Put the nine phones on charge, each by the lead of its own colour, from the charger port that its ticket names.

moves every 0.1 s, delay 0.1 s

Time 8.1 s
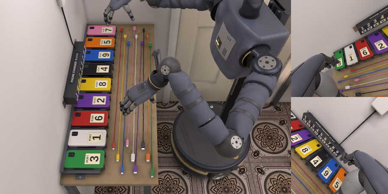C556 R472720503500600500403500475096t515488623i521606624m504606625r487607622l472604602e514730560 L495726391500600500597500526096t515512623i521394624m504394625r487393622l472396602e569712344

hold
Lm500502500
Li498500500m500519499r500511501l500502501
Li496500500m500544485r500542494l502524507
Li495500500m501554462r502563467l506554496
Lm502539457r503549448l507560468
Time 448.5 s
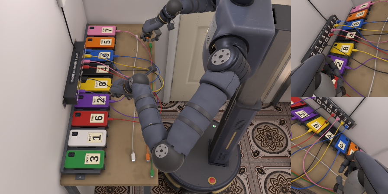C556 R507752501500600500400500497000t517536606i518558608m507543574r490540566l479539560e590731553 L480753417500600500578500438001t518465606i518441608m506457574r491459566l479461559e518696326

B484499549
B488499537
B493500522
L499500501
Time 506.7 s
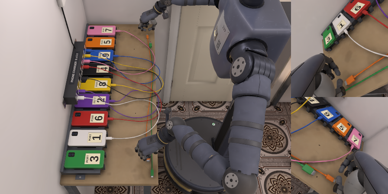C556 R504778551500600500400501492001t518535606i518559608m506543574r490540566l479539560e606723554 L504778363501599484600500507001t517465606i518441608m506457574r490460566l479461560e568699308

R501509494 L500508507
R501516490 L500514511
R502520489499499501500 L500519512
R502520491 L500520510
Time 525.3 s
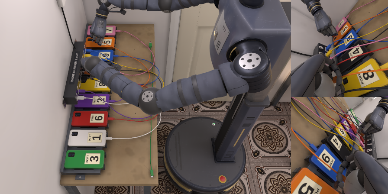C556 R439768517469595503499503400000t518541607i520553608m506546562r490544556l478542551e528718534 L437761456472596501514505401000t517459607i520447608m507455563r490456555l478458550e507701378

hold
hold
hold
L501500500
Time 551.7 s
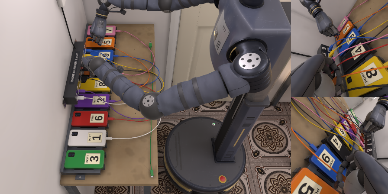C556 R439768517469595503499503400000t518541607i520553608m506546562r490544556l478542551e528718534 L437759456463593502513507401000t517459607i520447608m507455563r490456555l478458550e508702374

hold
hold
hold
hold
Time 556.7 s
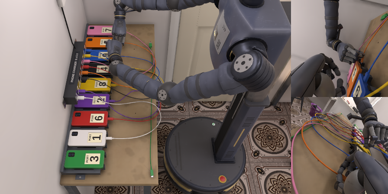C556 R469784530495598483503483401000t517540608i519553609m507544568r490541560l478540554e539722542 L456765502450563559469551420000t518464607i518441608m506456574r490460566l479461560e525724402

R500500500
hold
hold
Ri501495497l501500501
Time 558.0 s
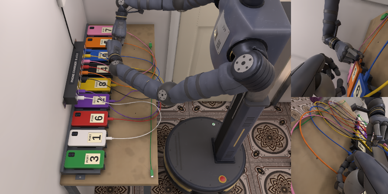C556 R468783531487599499496499400000t518541607i519553609m507545563r490543557l478542551e547725545 L456765502450563559469551420000t518464607i518441608m506456574r490460566l479461560e525724402

hold
R499499499
R497499499
R496499499
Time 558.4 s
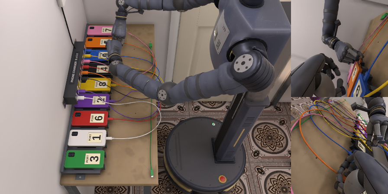C556 R467783531487599499496499400000t518541607i519553609m507545563r490543556l478542551e547725545 L456765502450563559469551420000t518464607i518441608m506456574r490460566l479461560e525724402

R496500499
R495500500
R495499500t502517489i503485489
R495499500t503519487i504482487
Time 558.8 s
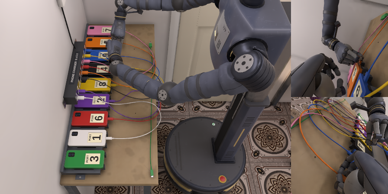C556 R466783531487599499496499400000t518541607i519553609m507545563r490543556l478542551e546725544 L456764502450563559469551420000t518464607i518441608m506456574r490460566l479461560e525724402

Rt503522484i504480484
Rt504523482i505479482
R496500499t504525480i505477480
Rt504525479i505477479
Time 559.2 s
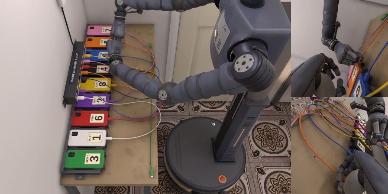C556 R466783531487599499496499400000t518542606i519552608m507545563r490543556l478542551e545724544 L456764502450563559469551420000t518464607i518441608m506456574r490460566l479461560e525724402

Ri506477480
R498499500
R499499500
R501500500
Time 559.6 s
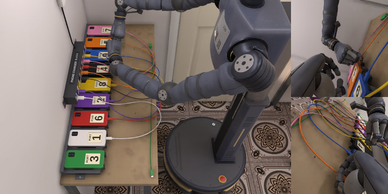C556 R466783531487599499496499400000t518542606i519552608m507545563r490543556l478542551e546725544 L456764502450563559469551420000t518464607i518441608m506456574r490460566l479461560e525724402

R502500500
hold
Rt504522483i505479483r499501499
Rt503518487i504483487m500501498r499501498l500501498
Rt502514491i503486491
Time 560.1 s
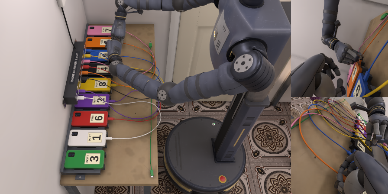C556 R467783530487599499496499400000t518542607i519552608m507545562r490543556l478542551e546725544 L456765502450563559469551420000t518464607i518441608m506456574r490460566l479461560e525724402

Rt502513492i503488492m500500499l500500499
R501500500499499501500m500500501l501500501
R502500500497498502500r500500501
R502501501495497503500i503487491m500500501l501500501
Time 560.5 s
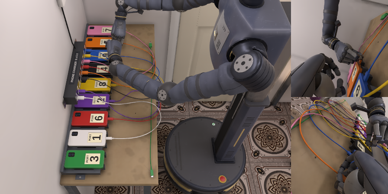C556 R467783530486599498497498400000t518541607i519552609m507546561r489544555l478542550e547725545 L456765502450563559469551420000t518464607i518441608m506456574r490460566l479461560e525724402

R501501501495497503500
R500500500497498502500
hold
hold
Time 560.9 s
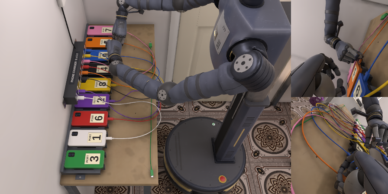C556 R467783531483598492501492400000t518541607i519552609m507545562r490544556l478542550e547725544 L456765502450563559469551420000t518464607i518441608m506456574r490460566l479461560e525724402

hold
hold
R501500500504500500500
R501500499508500499500
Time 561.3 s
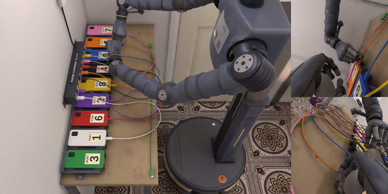C556 R467783531483598492501493400000t518541607i519552609m507545562r490544556l478542550e547725544 L456765502450563559469551420000t518464607i518441608m506456574r490460566l479461560e525724402

R501500499512500499500
R501500498516500500500
R501500498518500501500
R501500498518500501500
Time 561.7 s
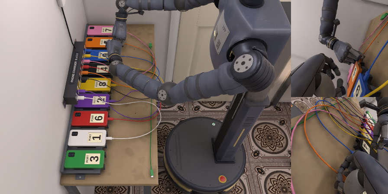C556 R468783531483598513501513401000t518541607i519552609m507545562r490544556l478542550e549725546 L456765502450563559469551420000t518464607i518441608m506456574r490460566l479461560e525724402

R501500498517500500500
R501500498517500500500
R500500499514499500500
R499500499510500500500
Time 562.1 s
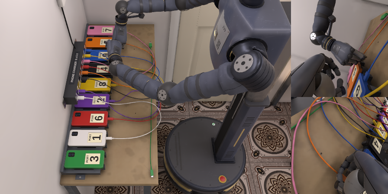C556 R468783531483591538501538408000t518541607i519552609m507545562r490544556l478542550e549725547 L456765502450563559469551420000t518464607i518441608m506456574r490460566l479461560e525724402

R500500499505500500500
hold
hold
hold
R500500500503501499500
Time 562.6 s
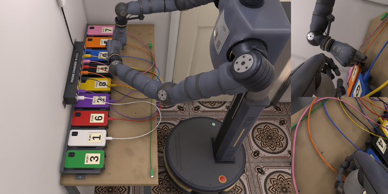C556 R468783531483588543502544410000t518541607i519552609m507545562r490544556l478542550e549725546 L456765502450563559469551420000t518464607i518441608m506456574r490460566l479461560e525724402

R499500500506501499500
R499500500509501499500
R500501500511501498500
R500500500510502498500
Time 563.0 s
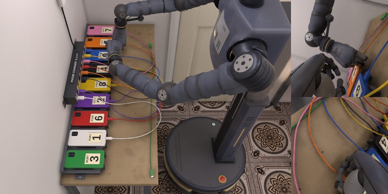C556 R468783532484585551501552414000t518541607i519552609m507545562r490544556l478542550e547725545 L456765502450563559469551420000t518464607i518441608m506456574r490460566l479461560e525724402

R500500500507501499500
R500500499504500500500
hold
hold
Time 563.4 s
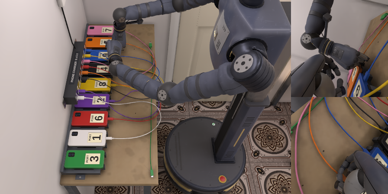C556 R468783532487579560501561421000t518541607i519552609m507545562r490544556l478542550e545725544 L456765502450563559469551420000t518464607i518441608m506456574r490460566l479461560e525724402

R500500500
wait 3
R499500499
R498500499500500499500
hold
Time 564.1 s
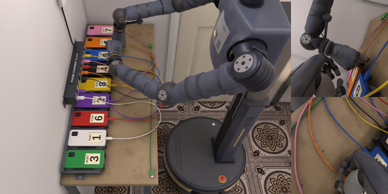C556 R467783532487579560501561421000t518541607i519552609m507545562r490544556l478542550e545725543 L456765502450563559469551420000t518464607i518441608m506456574r490460566l479461560e525724402

R499500500
hold
hold
R499500500
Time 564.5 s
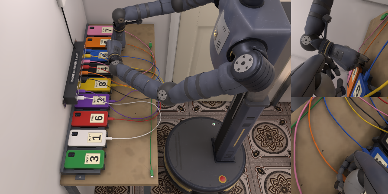C556 R467783532487579560502561421000t518541607i519552609m507545562r490544556l478542550e544725543 L456765502450563559469551420000t518464607i518441608m506456574r490460566l479461560e525724402

R498500499
R496500499
R495500500t502515490i503486490
R495499500t503517488i504484488
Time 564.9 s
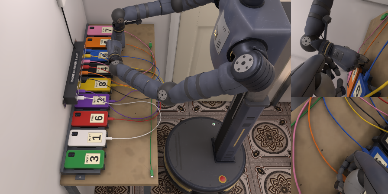C556 R466783532487579560502561421000t518542607i519552609m507545562r490544556l478542550e543724542 L456764502450563559469551420000t518464607i518441608m506456574r490460566l479461560e525724402

R495499499t503520486i504482486
R495499499t504522483i505480483
Rt504524481i505478481
Rt504526479i506476479
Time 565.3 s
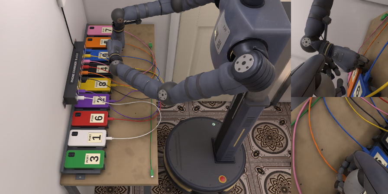C556 R466783532487579560502561421000t518542607i519552608m507546562r490544556l478542550e543724542 L456764502450563559469551420000t518464607i518441608m506456574r490460566l479461560e525724402

R495499498
hold
R495499499
hold
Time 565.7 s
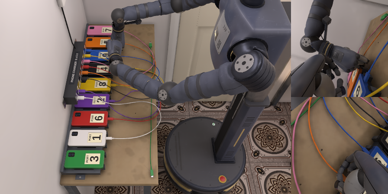C556 R466783532487579560502561421000t518542607i519552608m507546562r490544556l478542550e543724542 L456764502450563559469551420000t518464607i518441608m506456574r490460566l479461560e525724402

hold
hold
R495499499501500501500
R494499499502500501500
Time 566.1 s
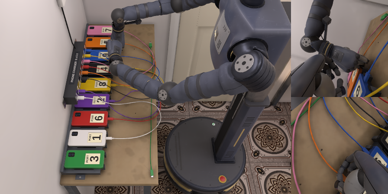C556 R466783532487579561502561421000t518542607i519552608m507546562r490544556l478542550e543724542 L456764502450563559469551420000t518464607i518441608m506456574r490460566l479461560e525724402

R493498499502500500500
R492498498502500500500
R490498498
R489499498
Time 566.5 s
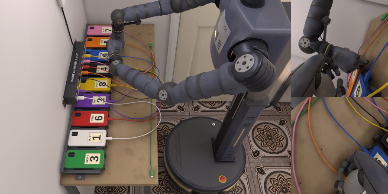C556 R466783532487577563502564423000t518542607i519552608m507546562r490544556l478542550e542724541 L456764502450563559469551420000t518464607i518441608m506456574r490460566l479461560e525724402

R489500499
hold
hold
R491501499
R490501498 L497502499
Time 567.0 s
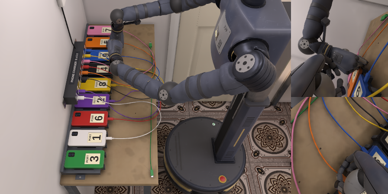C556 R465782532487577563502564423000t518542607i519552608m507546562r490543555l478542550e541724541 L457764502450563559469551420000t518464607i518441608m506456574r490460566l479461560e525724402

hold
Lt500501500
R491500499498501500500 L497501500498500498500
R493500499496500500500 L498499501496499495500
R495500500493500500500 L499497501493498492500e483484488
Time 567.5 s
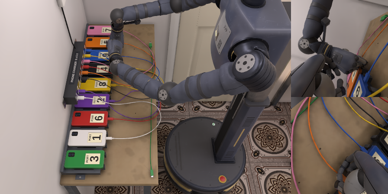C556 R465783532487578561502562421000t518542607i519552608m507546562r490544556l478542550e541724541 L457764502451565558470549418001t517465607i518441608m506456574r490460566l479461560e524724402

R498499500491500500500 L501497502490497489500
R499499500492500500500 L503496502489496487500e473465492
R500499500494500500500t504525479i506477479l500499500 L504495502488496487500e474460498
R500499500496500500500t503519486i504483486m500499503r500499502l500498502 L503495500488496487500e479461506
